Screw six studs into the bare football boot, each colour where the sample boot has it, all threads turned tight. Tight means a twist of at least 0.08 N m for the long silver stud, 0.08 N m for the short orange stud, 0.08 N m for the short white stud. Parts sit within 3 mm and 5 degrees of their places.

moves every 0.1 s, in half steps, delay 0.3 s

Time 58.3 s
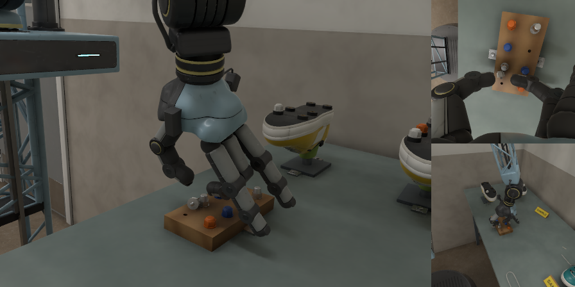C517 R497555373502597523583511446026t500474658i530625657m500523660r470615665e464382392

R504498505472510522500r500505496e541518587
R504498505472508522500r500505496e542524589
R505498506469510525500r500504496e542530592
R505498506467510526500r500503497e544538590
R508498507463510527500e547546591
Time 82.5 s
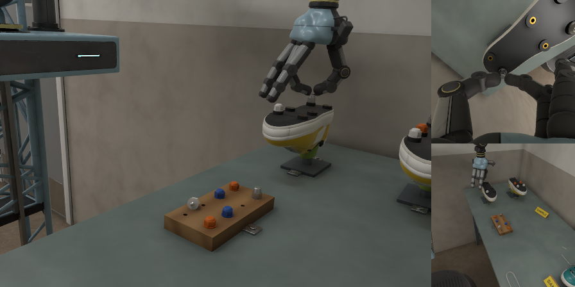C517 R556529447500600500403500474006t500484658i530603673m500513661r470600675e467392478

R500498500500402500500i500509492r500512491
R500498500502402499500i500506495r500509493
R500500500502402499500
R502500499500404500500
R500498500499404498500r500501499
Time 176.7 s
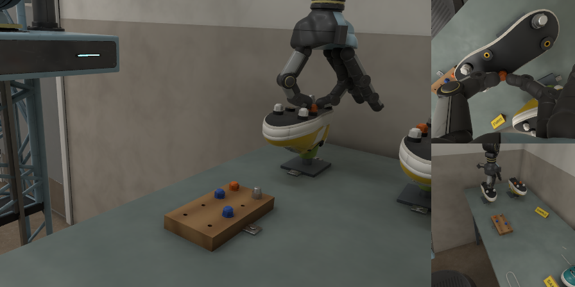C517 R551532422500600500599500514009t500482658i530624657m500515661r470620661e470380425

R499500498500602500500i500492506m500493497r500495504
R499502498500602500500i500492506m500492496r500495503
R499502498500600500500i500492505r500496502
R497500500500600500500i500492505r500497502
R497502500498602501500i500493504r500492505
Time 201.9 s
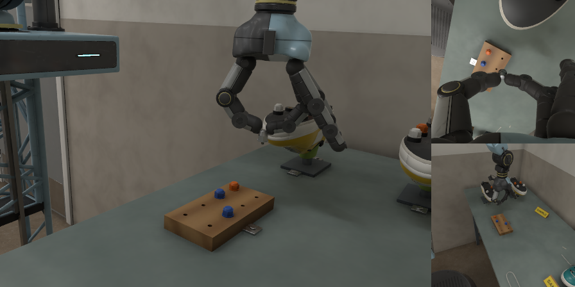C517 R522534386501600500599499487005t500484658i530610669m500512660r470610669e458373412

R539460553500390500500
R543472558500390500500
R547484562500390500500
R547494562500390500500
R547500562500390500500
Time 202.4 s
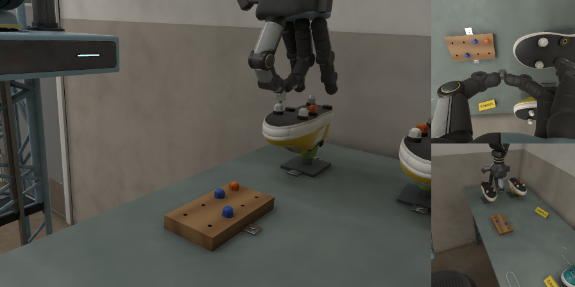C517 R530520398500600499564500577005t500484658i530600673m500512660r470610669e449369409

R548502564500390500500
R548502564502392499500e535526483
R548500564502392499500
R547500562500390500500
R547502562500390500500
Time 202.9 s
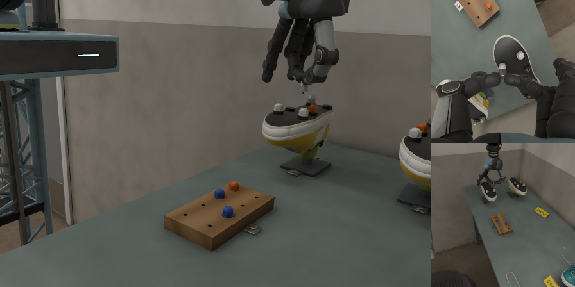C517 R543519414500600499466501594005t500484658i530600673m500512660r470610669e456373404

R547502562502390499500
R546500561502392499500
R544500559502396499500
R538502551502408499500
R528504539502426499500e536552456
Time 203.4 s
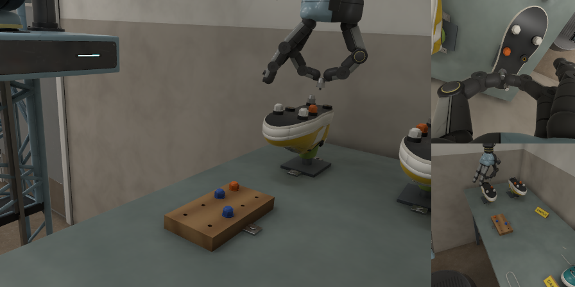C517 R556519431499600500402500520005t500484658i530600673m500512660r470610669e467382398

R515516522500456497500e531554445
R505528503e524546453
R498524501e515530470
R498510501e508518481
hold
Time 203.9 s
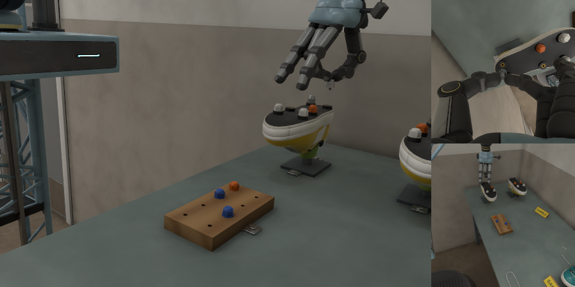C517 R564522441500600500410500456005t500484658i530600673m500512660r470610669e479398386

hold
hold
R502512496
R504526492
R502526496
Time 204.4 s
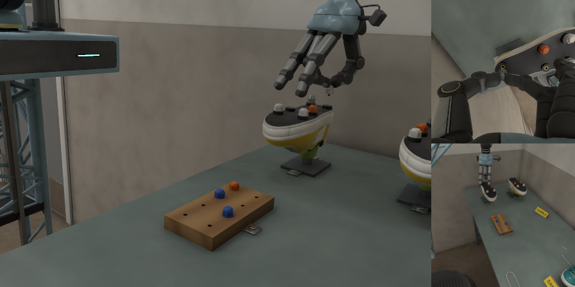C517 R564524441500600500410500457005t500484658i530600673m500512660r470610669e479400384

R497516502
R495508504
R498506504
R500506503
R498506501
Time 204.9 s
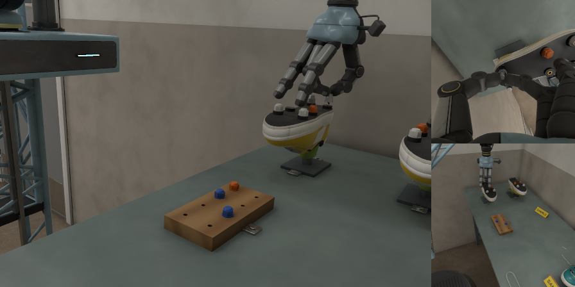C517 R564528441500600500410500457005t500484658i530600673m500512660r470610669e481402384

hold
hold
R500502500501522502500t500506497i500503499m500489494r500503498
R500502500501546502500t500511494m500482489
R498502501498570501500t500514492i500499500m500478486r500501499
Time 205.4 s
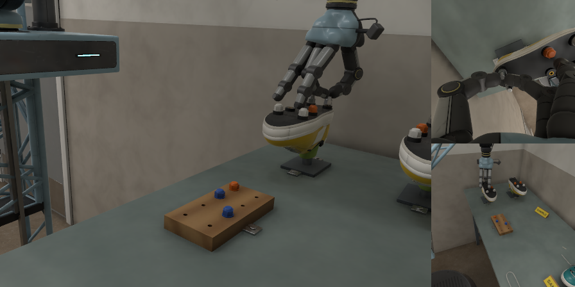C517 R564530441501600500410500457005t500484658i530600673m500512660r470610669e482402384

R498502501498586501500i500495502r500498501
R501502502500594500500i500494503m500478485r500497502
R500502500500596500500i500496502r500495503
R500502500500596500500i500497502m500477485r500494503
R500502500501598502500
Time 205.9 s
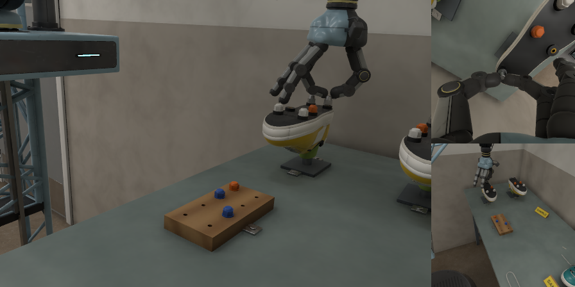C517 R564529441500600500401500511004t500484658i530599674m500512660r470610669e481398390

R500502500501600502500i500498501r500495503
R500502500498600501500r500493503
R500502500498600501500
R500502500500600500500
R500502500500600500500r500496502
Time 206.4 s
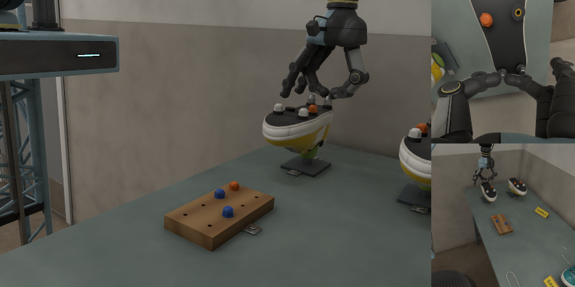C517 R564529441500600500447500585004t500484658i530595676m500512661r470603673e479392401

R499502498500598500500
R499502498500598500500
R499502498500600500500
R499502498500600500500
R499502498500600500500
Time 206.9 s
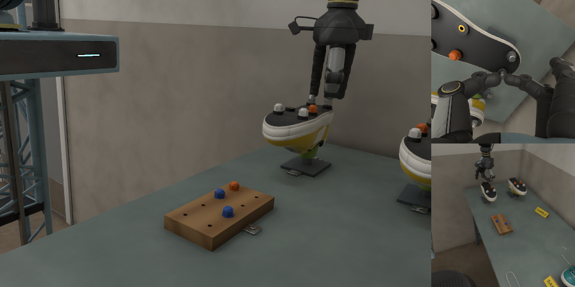C517 R564529441500600500535500594004t500484658i530594676m500512661r470595676e478388414

R499502498500600500500
R499502498500600500500
R497502500500600500500
R497502500500600500500
R497502500500598500500
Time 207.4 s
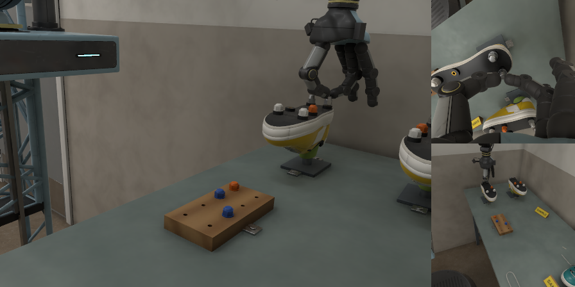C517 R564529441500600500596500529004t500484658i530594676m500512661r470594677e477386425

R497502500500598500500
R497502500500600500500
R497502500500600500500
R497502500500600500500
R497502500500600500500
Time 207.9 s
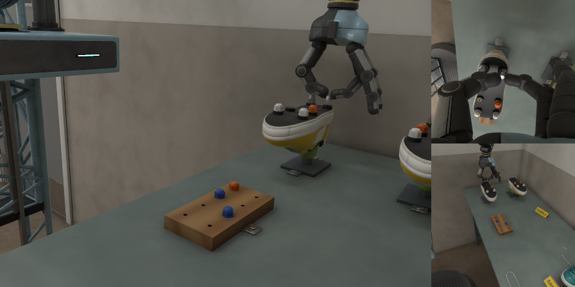C517 R564529441500600500581500441004t500484658i530594676m500512661r470594677e476386436

R497502500500600500500
R498500501500586500500
R498500501498550501500
hold
R498502501500502500500
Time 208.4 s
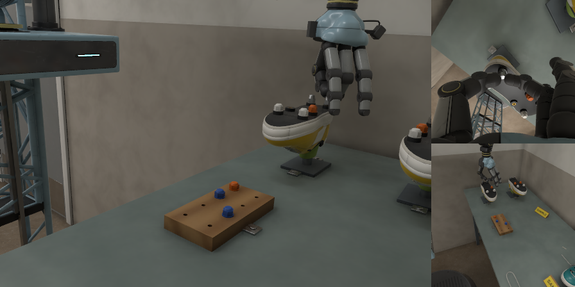C517 R564529441500600500503500400004t500484658i530594676m500512661r470594677e475386448

hold
hold
R498500501t500509495m500484491
R498498501500496500500t500502499m500496498
R500496500500486500500t500499500m500501500
R500494500500470500500
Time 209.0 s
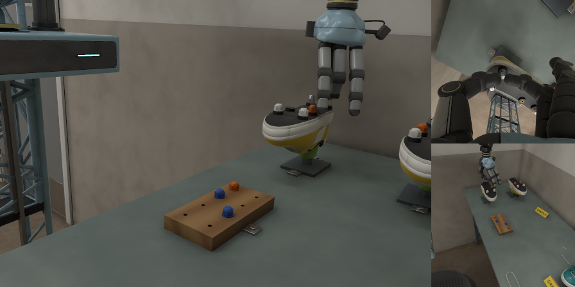C517 R564529441500600500489500401004t500485658i530594676m500512661r470594677e474387451

R500494500500442500500t500498500m500502500
R500496500500416500500t500498500
R502496499500402500500t500497500i500509496m500503500r500509496
R502496499500400500500t500499500i500517491r500517491
R500498500500400500500i500520488m500502499r500521487
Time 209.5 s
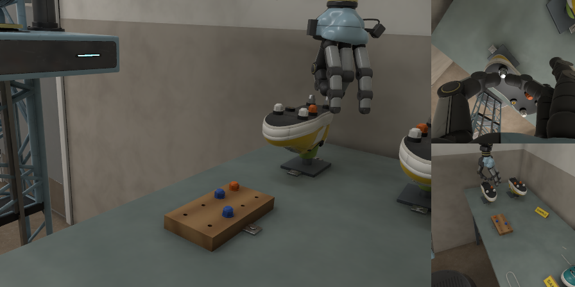C517 R564528441500600500530500405007t500483658i530594676m500514661r470594677e474386446

R500500500500400500500i500519487r500519487
R498500501500400500500i500514489r500514489
R498500501500400500500i500509493r500509493
R500500500500400500500i500505496r500505496
R500500500500400500500
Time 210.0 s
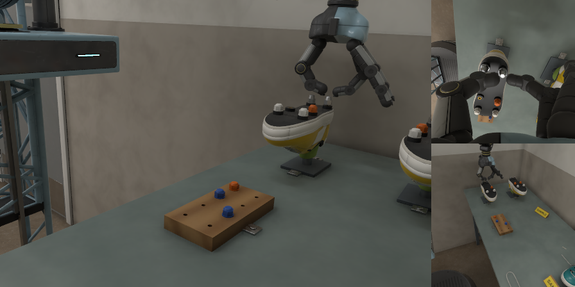C517 R564528441500600499591500459011t500482658i530617663m500516660r470618663e475385436

R500500500501402502500i500501499
R498500501501402502500
R500500500500400500500
R499500498502400499500
R497500500502402499500i500502498
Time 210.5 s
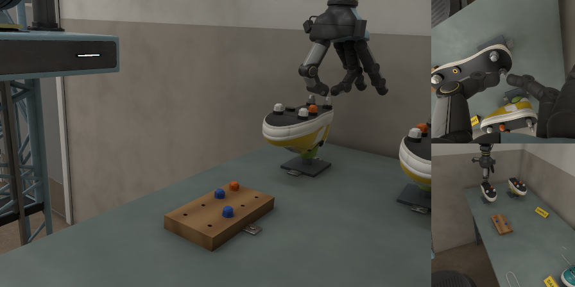C517 R564528441500600500587501549011t500482658i530624658m500516660r470624657e476386425

R499500498500402500500
R500500500500402500500
R500500500500404500500
R499500498500404500500
R497500500500404500500
